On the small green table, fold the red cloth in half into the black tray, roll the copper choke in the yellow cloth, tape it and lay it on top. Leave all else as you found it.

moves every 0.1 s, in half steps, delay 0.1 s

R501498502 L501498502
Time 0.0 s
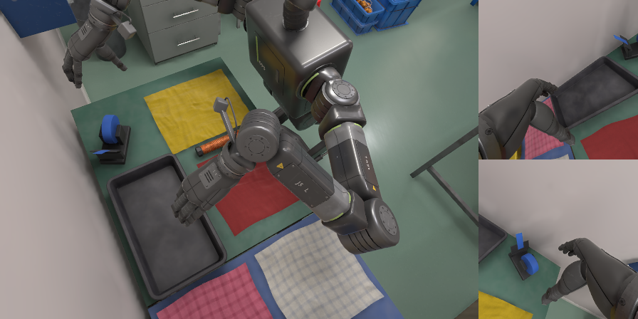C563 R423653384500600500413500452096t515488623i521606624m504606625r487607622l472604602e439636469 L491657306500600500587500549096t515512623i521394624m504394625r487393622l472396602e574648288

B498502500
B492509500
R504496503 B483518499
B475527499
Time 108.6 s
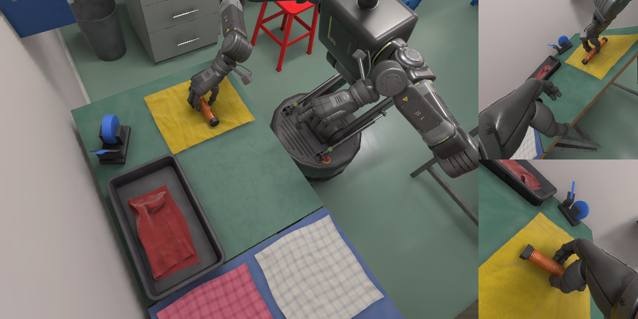C563 R485708406491600495413490452030t514524624i524569626m506569626r490543556l478542551e508668500 L564676368485599497597515521060t515491624i524416625m506416625r490460566l478461560e656667341

Rt500494500i500505500m500505500r500499502l500499501
Rt500494500i500507500m500506499r500498504l500499503
Ri499504500m500504499r500496505l501498506
Rr500498506
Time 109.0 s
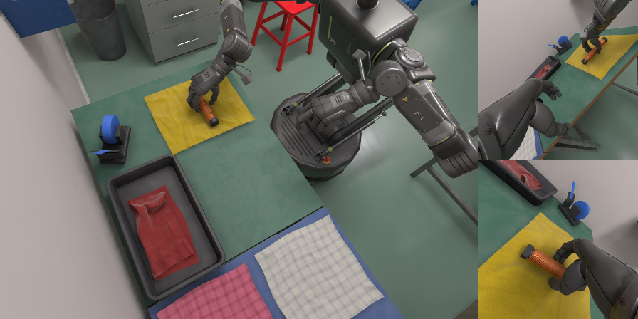C563 R485708405491600495413490452042t514519624i524575626m506575626r490542559l478540553e508668500 L564676368485599497597515521060t515491624i524416625m506416625r490460566l478461560e656667341

Rt501500500r500500504l501500502
Rr500501503l500500502
Rr500500502
Rr500500502l500500502
Rr500500502
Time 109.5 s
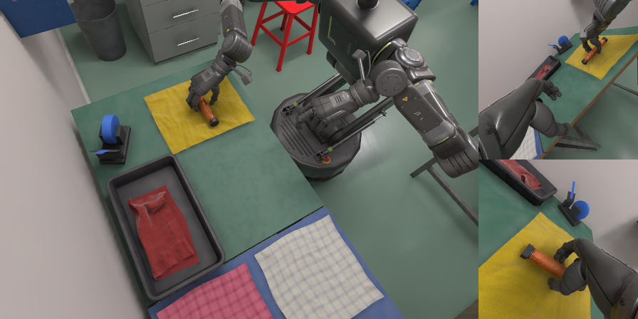C563 R485708405491600495413490452043t515518624i524576626m506576625r490540565l478539558e508668500 L564676368485599497597515521060t515491624i524416625m506416625r490460566l478461560e656667341

Rt500499500l501500501 Lt500499500i500501500m500501500
R500484504t500494500i500506500m500506500 L493502508t500496500i500502500m500502500
R501466506t500493500m500507500l500500501 L479512516501498497500t501491499i499504500m500504499r500500498l501499498
R504442525500496500500i500505500m500505500 L458524527t500497500i500502500m500501500r501500500l501500500
R511430553503492496500 L440536537502496495500t500502500i500500501r500500501
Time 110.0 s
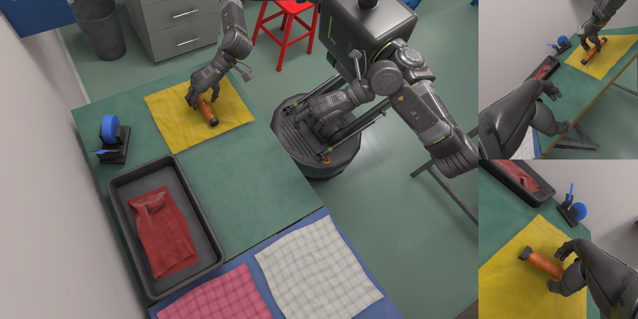C563 R485704406491600495413490452054t515513624i524581626m507582625r490540566l479539559e508667500 L561677369486599497597514521051t515485624i524419625m506419625r490460565l479461559e654667340

R516442584503486494500 L428544544501496493500i500499500r500500501l500500501
R523476606505482493500e492490602 L422548549501496493500
R525516612507482492500 L420550550501496493500
R525542609507482492500 L419550548501494493500
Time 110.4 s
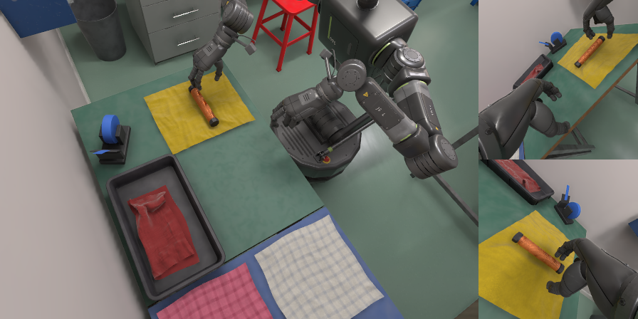C563 R488696423495600497418494443056t515511624i524582626m507582625r490540566l478540560e506663514 L546687377491600498597509524055t515488624i524418625m506418625r490460566l479461560e637668340

R522550591505484493500 L419552548501494493500
R516542567503488494500 L419552548503494494500e403512528
R512526539 L421550548503496494500e408510532
R507512517 L424546544502496495500
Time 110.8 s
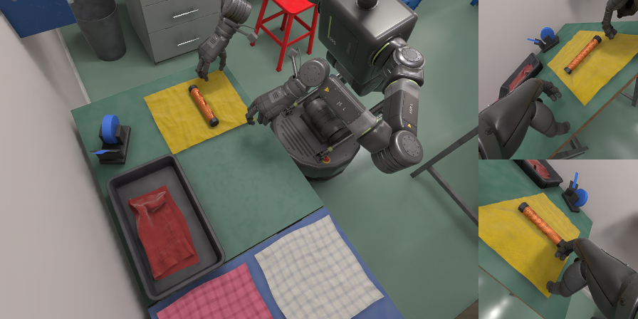C563 R491704438499600500423499436056t515511624i524582626m507582625r490540566l478540560e507668533 L532696386496600499596504527055t515488624i524418625m506418625r490460566l479461560e616670343

L437540539500496496500
L453530530501496497500
R503496501 L473516517
hold
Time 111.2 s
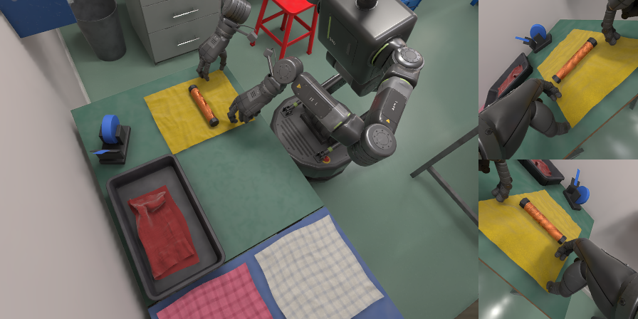C563 R492706440500600500423500436056t515511624i524582626m507582625r490540566l478540560e507669535 L518705394501600500595499530055t515488624i524418625m506418625r490460566l479461560e602673350

hold
L503498501
hold
hold
R503506501 L503504501
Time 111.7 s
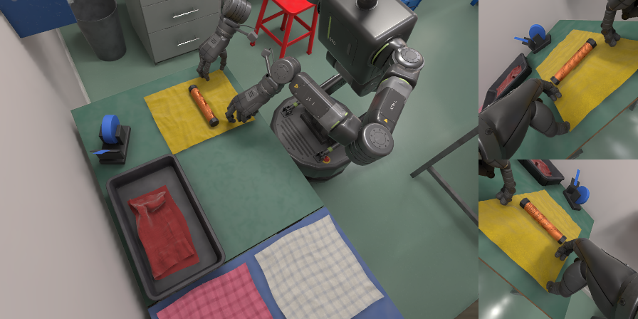C563 R492706440500600500423500436056t515511624i524582626m507582625r490540566l478540560e507669535 L517706394500600500595500530055t515488624i524418625m506418625r490460566l479461560e600673351

R503512501500498500500 L503512501
R503516501 L503518501
R502516499 L503518501
R502516499 L504516500
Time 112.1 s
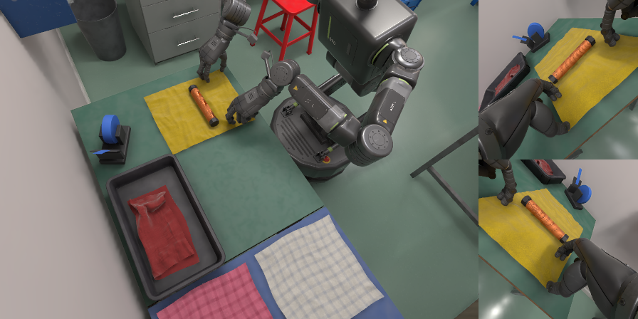C563 R492709440500600500424500435056t515511624i524582626m507582625r490540566l478540560e507670535 L517709394500600500595500530055t515488624i524418625m506418625r490460566l479461560e600674350

R504514500 L504514500
L503508501
R503506501501500497500
hold
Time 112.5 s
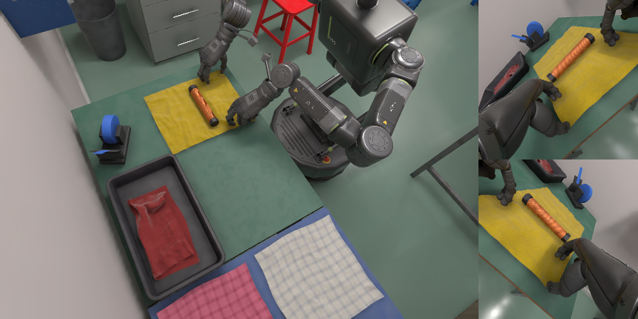C563 R492710440500600500424499435056t515512624i523582626m506583625r490540566l478540560e507671535 L518710394499600500595501530056t515488624i524418625m506418625r490460566l479461560e601676350

hold
Rt500502500 Lt500499500
R499506498t500508500i500494499m500494500 L500506500t500493500i500506500m500506500
R496506497t500513500i500489500m500489500 L496506497t500488500i500512500m500511500
R495506496t500512500i500488500m500488500 L494506497i500512500m500512500
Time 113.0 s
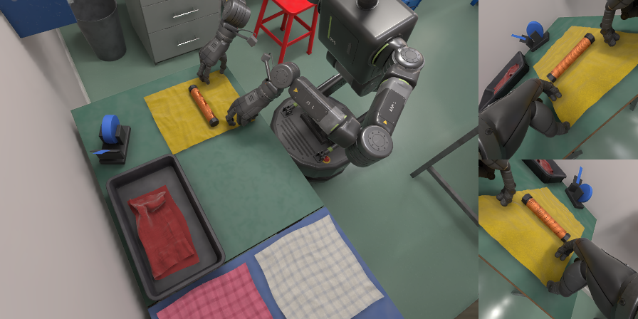C563 R492710440500600499424500435053t515514624i523581625m506581625r490540566l478540560e507671535 L518710394499600500595501530055t515488624i523419625m506418625r490460566l479461560e601676350

R496506497t500511500i500488500m500501500 L495506496t500488500i500512500m500512500
R496506497502500499500t500510500i500487500 L495506496t500488500i500513500m500512500
R496506497t500510500i500496500 L495506496499500498500t500488500i500509500m500507501
R496506497t501504498i499495498m500492499 L495508496t500488499i499500499m500505500
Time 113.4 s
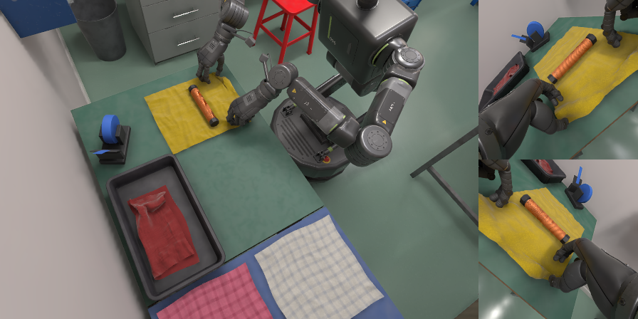C563 R491710439500600499424500435035t515524625i524571626m506576625r490540566l478540560e507671534 L516710393500600500595500530036t515481625i524429626m506432625r490460566l479461560e600676351

R497508499t502514495i499490497m500483498r500500497l501500498e500496496 L498508496t501493498i499508498m500504499
R495506498t503525490i498484495m499480495 L495508496t502482494i498514496m499509496r500500498l500500498
R495504498t502523490i498484495m499486495r500500497l501500497 L493506495t503472489i498519495m499513494r500500497l501500497
R495504498t501515494i498488496m500491497r500500497 L495504496t503475490i498516495m499511495r500500497
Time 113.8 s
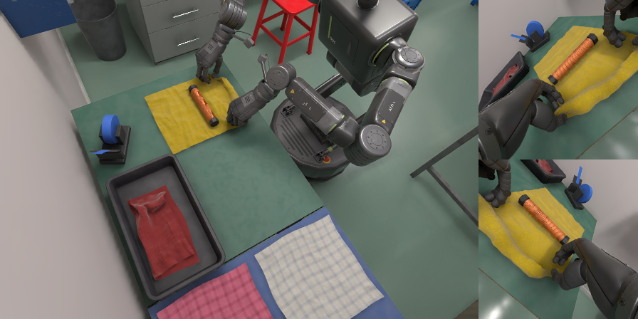C563 R489711438500600500424500435006t517542620i523561624m506564623r490540564l479540558e507671534 L515710393500600500595500530013t515468623i524438625m506442624r490460566l478461559e600676351

R496500500i499491497r500500497l500500498 L498502496m500507497r500500497l501499497
R496500500i499491498m500496500r500500497l500500498 L498502496t501489496i498510497r500500497
R495500498t499484507i501506503m500506505r500500505l500499504 L496502497t500492497i498508498m500504499r500500497l500500498
Rt499488506i500505502m500506504r500500505 Lt500496499i498507498m500502500r500500497l500500498
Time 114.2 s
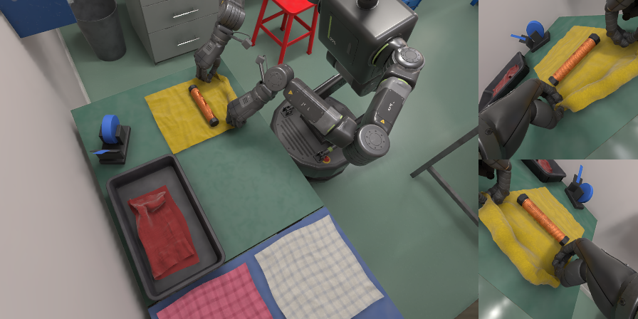C563 R488711438501600500424501435000t516550617i523555623m506556621r490540561l479540555e507671533 L513711392500600500595500530000t517456620i524445624m506448622r490460561l479460555e599676351

Rt499486505i501505502m500503503 Lt499499501i499505499m500501501l500500498
R500498500t500493502i501505502m500501502 L500498500500500500500t499501501i499504499m500500501r500499497l500499498
Rt500493502i501505502 Ll500499498
Rt500494502i501505502m501502502 Lt500498500m500501500
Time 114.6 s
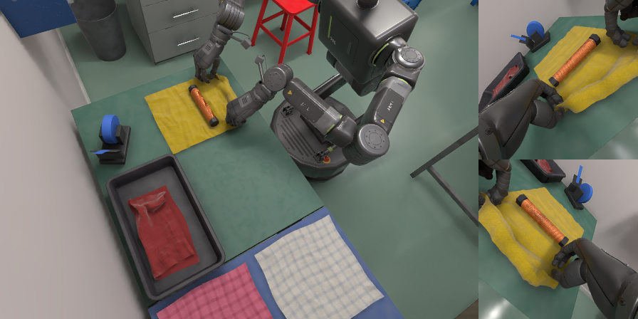C563 R488711437501600500424501435007t515537623i523557624m506559624r490540566l479539560e507670533 L513711392500600500595500530000t516459622i523446624m506448623r490460558l479460553e599676352

Lr500499499l500499499
R503502501i501505501 Li500503500l500499499
Rt499496501i500504501m500503501 Lt500499500r499499499
Lt500501500i500502500r499498500
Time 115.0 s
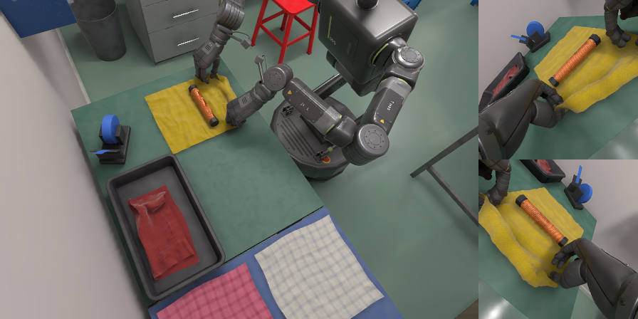C563 R488710437501600500424501435012t515533625i524561625m507559625r490540566l479539560e507670533 L513710392500600500595500530000t516459622i523447625m506449624r490459557l478458551e599676352

R503506501t499497500 L502502499t500501501m500500501r500499501l501500501
R503510501 L504506498t499502501i500501500m500499501r500500502l501501502
Rt500498500 Lt499502501r500501503l501501503
L504506498r500501504l500501503
Rm500503501 Ll500501503
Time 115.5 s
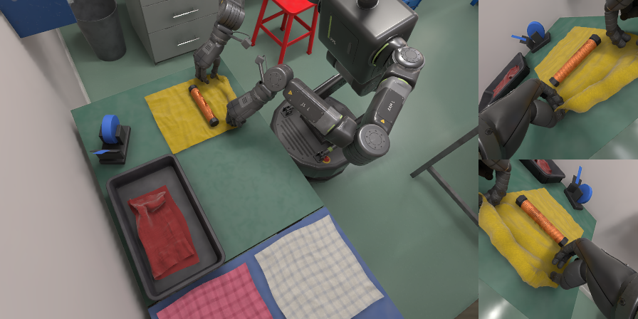C563 R488710437500600500424500435013t515532624i523561626m506560625r490540566l479539560e507670533 L513710392499600500595500530000t515461623i524447625m506448624r490458558l479459552e599676351

Lt500501500r500501503l500501503
Ri501502501
Rt500504500i501495500m500496500 Lt500498499i499502499m500502499r500501502l501500502
Rt500505500i500495500m500495500 Lt501490497i499505498m500505498r500500499l501500500
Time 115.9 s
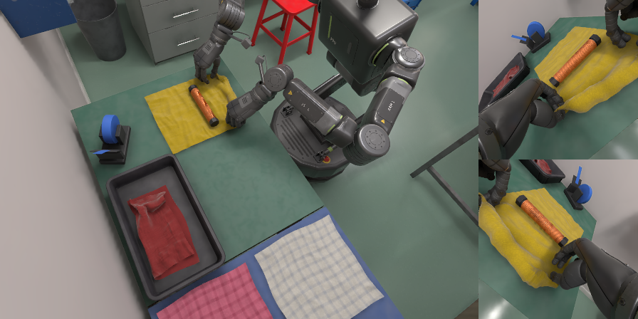C563 R488710437500600500424500435014t515532624i524560626m506560625r490540566l479539560e507671533 L513710392499600500595501530000t515462624i524448625m506448625r490459563l478460557e599676351

R504510503t500506500i500494500m500495500 Lt502483494i498509497m500508496r500499498l500499498
R505510502502500499500t500506500i500499500m500494500 Lt502483493i498509496m499508496r500500497l500500498
Rt500505500i500499499m500495500 Lt502483493r500500497l500499498
Rt500505500m500494500 Li497509496l501499498
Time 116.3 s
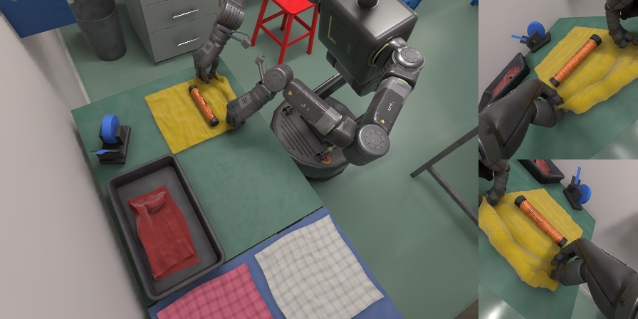C563 R487710437500600499424499435003t515538625i524558626m506553626r490540566l479539560e507671533 L513710391499600500595501530000t516460623i524449625m506450624r490459561l478460555e599676351

Rt500507499m500494499 Lm500508496r500499497l501499498
Ll500499498
Ri499498500m500498499 Li498510496r500499498l500500498
Rt502512496i499494499m499494497r500500499l500501498 Ll500500498
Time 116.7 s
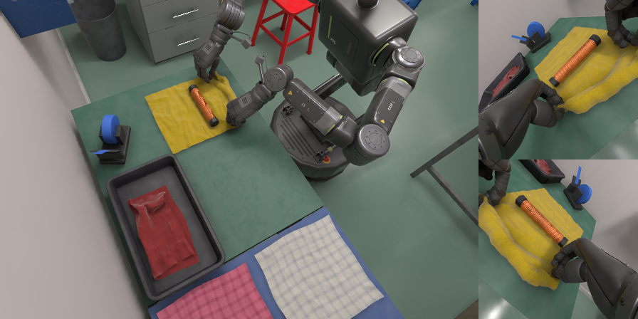C563 R488710437500600500424500435000t514541625i524557625m507550626r490540566l479539560e507670533 L513710392499600500595501530000t516459623i523448625m506450624r490458558l479459553e599676351

Rt502520492i498491497m499490495r500500497l501500497 Lr499499499
Rt503524490i498491496m498488494l501500497 Lr499499499
R504510503r500500497l501500497 Lt501483493
Ri499493497r500500497 Lr500499499
Rr500500497l500500498
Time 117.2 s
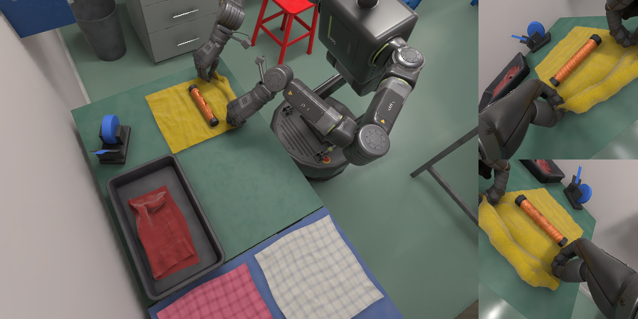C563 R487710437500600500424500435000t516545624i523553624m508548625r490540563l479539557e507670532 L513710391499600500595501530000t516460623i524449625m506450624r490457556l478459551e599676351

Rr500500497l500500498
Rl500500498
R506508503r500501497l500501498 L505506502
R518502508 L517500507
R532496517l500501499 L531492515500500496500
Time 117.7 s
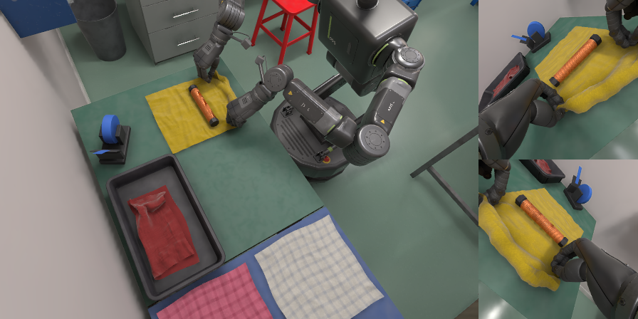C563 R487710437500600500424500435000t517546624i524553625m508548625r491541558l479540553e507671533 L513710391499600500595501530000t516459623i524448625m506450624r490457556l478459551e599676351

R548490526503500496500r499501499l500501499 L547486524i497510496
R561484533504500495500l500501499 L560482531502500495500
R567482534504500495500r499501499l500501499 L567484534502500495500
R569484535504500495500r500502499e506486519 L569486535502500492500i497511496
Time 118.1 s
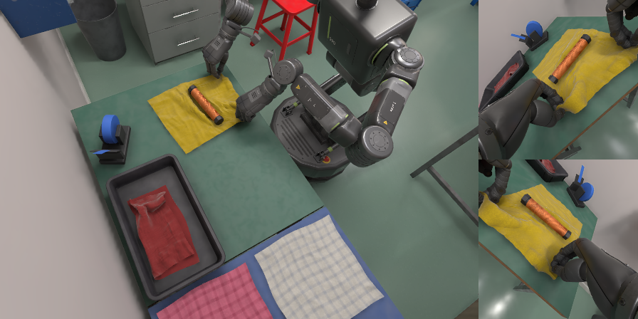C563 R495709442502600501424502435000t517546624i524553625m508547625r490541557l478541552e507670536 L520709396502600501595498530000t516459623i524448625m507450624r490457556l478459551e601675350

R569490535505500493500e505486518 L569490535502500492500
R567490534505500493500e504488516 L568490533501500490500t501483493m499509496e509486495
R557494530505500493500e504492511 L560494531502500492500
R545492523504500495500 L547492524502500495500t501482493
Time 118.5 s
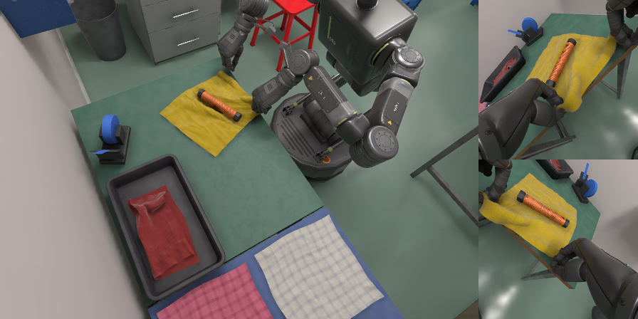C563 R510707450506600504424507435000t517546624i524553625m508547625r490543556l478542551e508667540 L535706403507600502595493530000t516459623i524448626m507450624r490457556l478459551e603674349

R528496514t499514494i498494498m498496496 L529498516502502495500i497512495
Rr500500501l500500501 L513498507
Rt499510496i498496498m499497497r500501499l500501499
Rt499503499i499499500m499500500r500501498l500501498 Lm498510495
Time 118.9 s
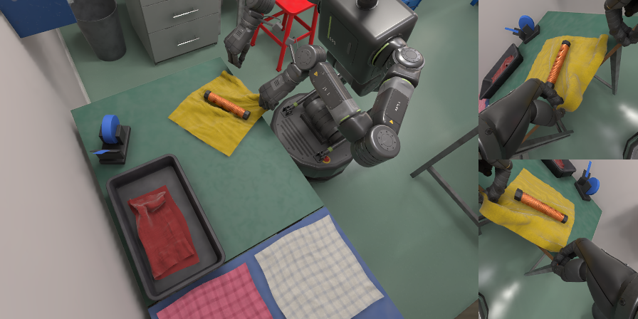C563 R515706452507600506424510436000t517547624i524554625m506548624r490543556l478542551e509666541 L540706406509600503595490530000t516459623i524448626m507450625r490457556l478459551e604672349

Rt499501499i499500500m499501500r499500500l501500500 L503498501500500500500
Ri500499500m499500500r500498503l501499502
Rt500501499r500498504l501498504
R504500500r500499503
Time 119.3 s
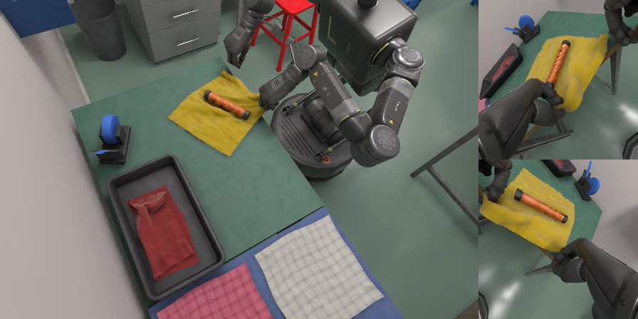C563 R514706452508600506424510436000t516545624i524555625m505550625r490542557l478541552e509666541 L540706406509600503595490530000t516459623i524448626m507450625r490457556l478459551e604672349

hold
Rr500500501l500500501
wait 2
R493482495r500499501 L493484495
R483466489 L484468491499500503500
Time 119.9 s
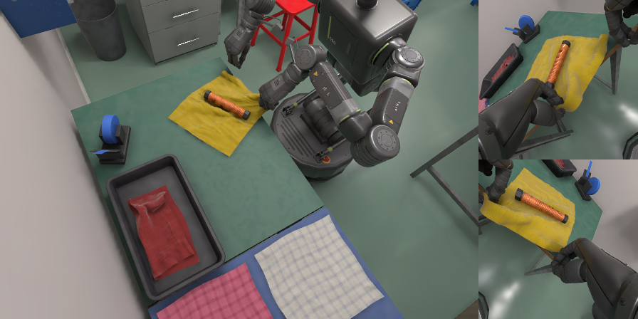C563 R515706452508600506424510436000t517545623i524555625m505549625r490542560l478540554e509666541 L540706406509600503595490530000t516459623i524448626m507450625r490457556l478459551e604672349

R471450484497500504500 L474452485
R467442481i499498499 L467444481498500505500
R462436480497498504500 L461438478t501481492
R460438476497498504500 L458440477498500505500
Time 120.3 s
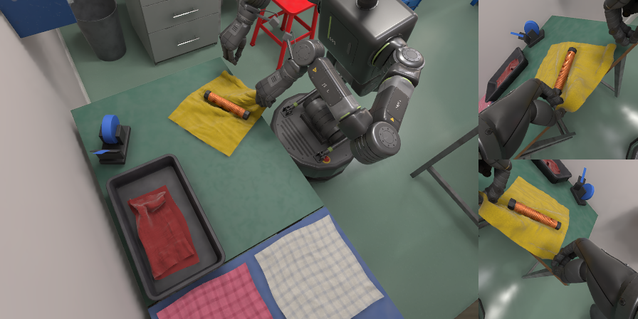C563 R510698449506600505424508436000t517545623i524555625m505549625r490541560l478540554e509663539 L535698404508600502595492530000t516459623i524448626m507450625r490457556l478459551e602669350

R452448474496500505500 L452448474498500505500
R445460471 L445458471498500505500e487480509
R440472469496500505500 L441468466498500505500e485486510
R438482465497500506500 L438478465498500505500e483492511
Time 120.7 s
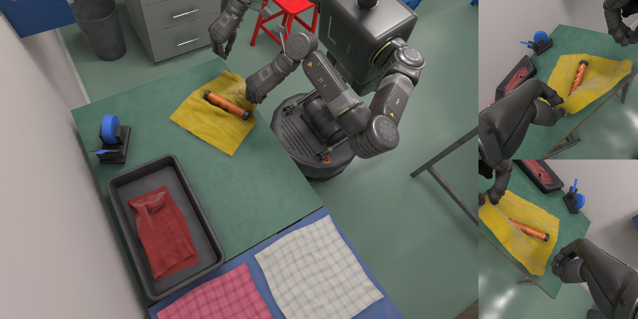C563 R500688444504600503424505435000t517545624i523555625m505549625r490541560l478540554e508660535 L525688398505600501595495530000t516459623i524448626m507450625r490457556l478459551e599664352

R436496466 L436494466498500505500e482504512
R435508465497500504500 L435508465498500505500e482510512
R439522467497500504500 L438524465498500505500e482518512
R444536469 L444538469e482524510
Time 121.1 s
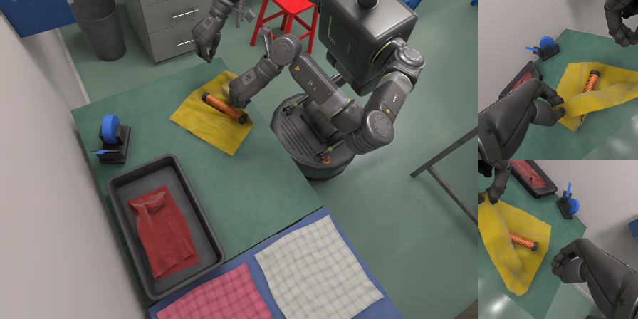C563 R487687437502600502424502435000t517545624i523555625m505549625r490541560l478540554e507660528 L512687391502600500595498530000t516459623i524448626m507450625r490457556l478459551e596664354

R453548473 L454548475e484528509
R462558480 L463558477e488532507
R474564487 L474564485e495534503
R487568493 L487568493
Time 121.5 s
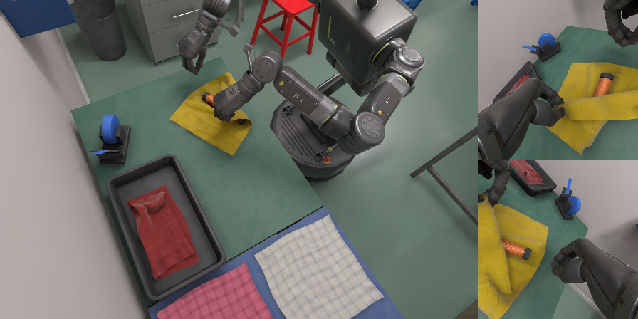C563 R478694432501600501424502435000t517545624i523555625m505549625r490541560l478540554e506664523 L503695386501600500595499530000t516459623i524448626m507450625r490457556l478459551e593668356

R499562498498500501500e499528503 L498562501
R505550502 L505548502
R506526503 L505528502
hold
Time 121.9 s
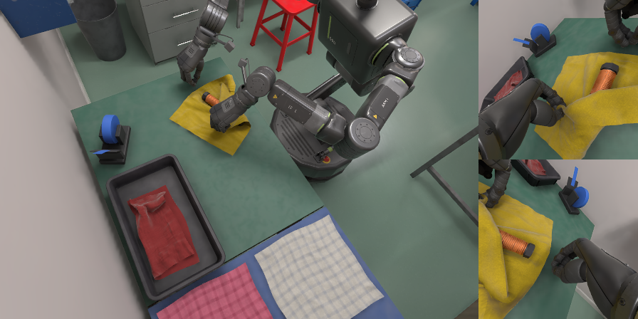C563 R475708430501600501424501435000t517545624i523555625m505549625r490541560l478540554e506670524 L501708384501600500595499530000t516459623i524448626m507450625r490457556l478459551e593674356

hold
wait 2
Rt499501499i500499500m500501500l501500501 Lt501484493i497510496m499507495r500500501l500500501
Rt499494500i500504500m500507501r500500502l501499502 Lt500495497i499501498m499499498r500501502l500500503
Rt499487501i500508500m500512501r500499505l500499504 Lt499507500i500490500m500489500r500501505l501502507
